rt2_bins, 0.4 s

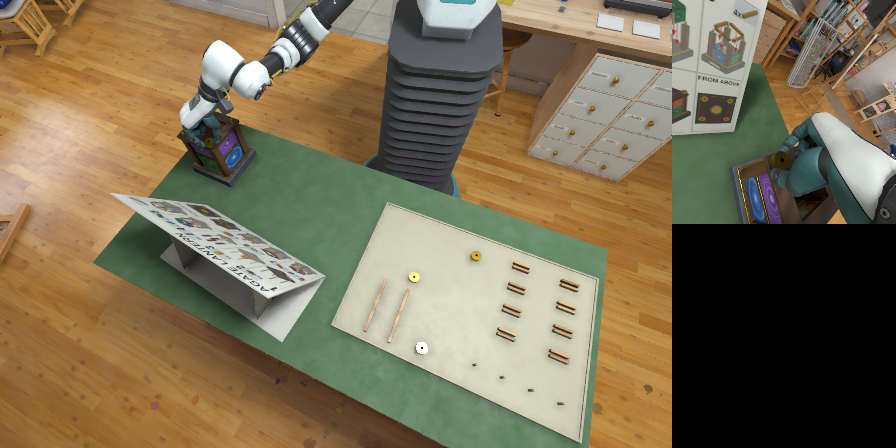R 477 -584 170, -1 -2 -100, 49 -87 1, 11, tips 15 28 125, 16 63 125, 7 45 74, -10 41 66, -21 40 60. Base. Camera 996 -111 823, -45 -13 -88, -20 98 -4

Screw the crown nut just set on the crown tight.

0 128 128 128 128 128 128 212 121 126 128 136 130 128 128 128 128 128 128 128 128 128 128 128 128 128
